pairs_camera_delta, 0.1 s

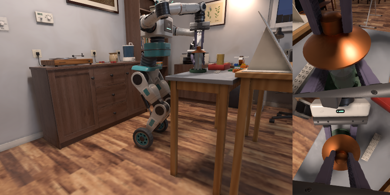R 373 -353 1199, 4 97 24, 97 2 -26, 29. L 374 -246 1204, -7 66 -75, -99 1 10, 55. Base. Camera 872, -3 -97 -24

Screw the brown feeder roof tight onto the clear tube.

R: position x=+0 y=+1 z=-1 rotation rx=+0.1 ry=+4.9 rz=+1.3 grip=-9 | L: position x=+0 y=+9 z=+5 rotation rx=+0.8 ry=-0.3 rz=-0.1 grip=-5 | base forward=+0 left=+0 turn_left=+0.0
